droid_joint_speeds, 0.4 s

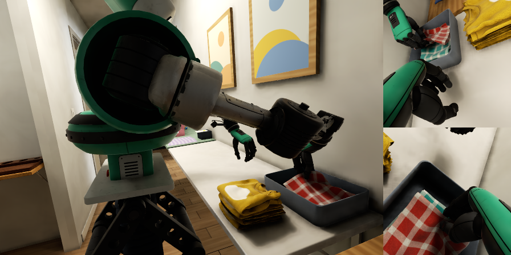R joints 66 9 -62 45 79 -74 -65, 567 -24 83, 1 -18 -98, -3 98 -18, 0, tips 16 43 123, 20 56 126, 3 54 125, -12 48 122, -28 50 110. L joints 64 66 -80 103 101 -46 -45, 446 205 107, 1 0 -100, -36 93 0, 30, tips 15 -24 124, 21 -69 125, 4 -69 126, -13 -70 121, -27 -72 109. Torso joints 329. Base. Camera 12 -543 408, 26 95 -16, 96 -27 -9

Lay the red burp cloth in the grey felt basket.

[0.05, -0.26, -0.07, -0.32, -0.10, 0.06, -0.01, 1.00, 0.000, 0.000, 0.000, 0.000, 0.000, 0.000, 0.000, 0.000, 0.000, 0.000, 0.000, 0.000, 0.000, 0.000, 0.000, 0.00, 0.00, 0.00, 0.00, 0.00, 0.00, 0.00, 0.69, 0.000, 0.000, 0.000, 0.000, 0.000, 0.000, 0.000, 0.000, 0.000, 0.000, 0.000, 0.000, 0.000, 0.000, 0.000, 0.000, 0.000, 0.000, 0.000]
